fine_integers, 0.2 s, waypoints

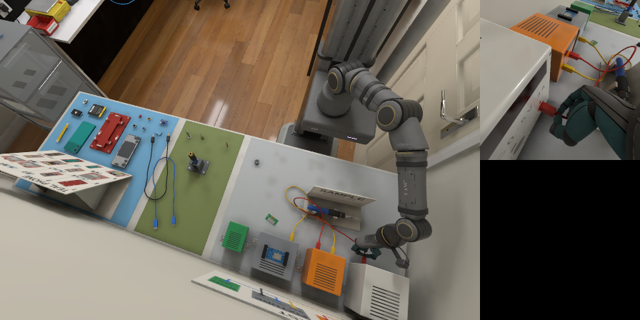R 625 212 34, 44 35 -82, -7 -90 -42, 0, tips 14 32 89, 16 47 91, 5 37 57. Base. Camera 729 -140 900, -34 -18 -92, -31 95 -7
62496,21243,3386,-26537,2326,-5982,0,1444,3177,8942,1553,4749,9063,531,3741,5679,0,0,0

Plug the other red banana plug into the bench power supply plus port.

62488,21255,3350,-26541,2319,-5992,808,1491,2494,9065,1470,5387,9158,528,3647,6253,-11,4,2
